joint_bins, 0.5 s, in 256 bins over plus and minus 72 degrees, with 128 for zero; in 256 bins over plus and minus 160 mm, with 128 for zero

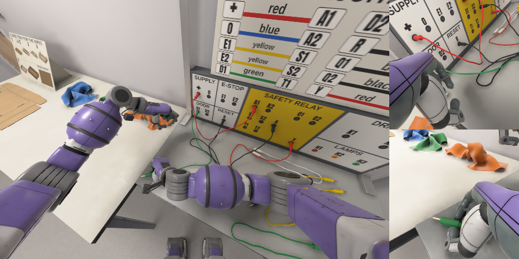R joints 53 15 -87 105 -1 -58 97, 321 179 817, -11 52 -85, 98 21 0, 9, tips 18 30 106, 18 64 107, 6 44 74, -10 40 66. L joints 54 33 -30 87 79 -72 -35, 507 112 914, -10 -23 -97, -49 86 -15, 11, tips 17 -29 107, 17 -66 108, 7 -44 74, -10 -40 66. Torso joints 478. Base. Head 0 52. Camera 137 0 1361, 62 0 -79, 0 -100 0

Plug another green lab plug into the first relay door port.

128 128 128 127 128 128 128 1 128 131 128 129 124 128 128 128 128 128 128 128 128 128 128 128 128 128 128 30 128 128 128 128 128 128 128 128 128 128 128 128 128 128 128 128 128 128
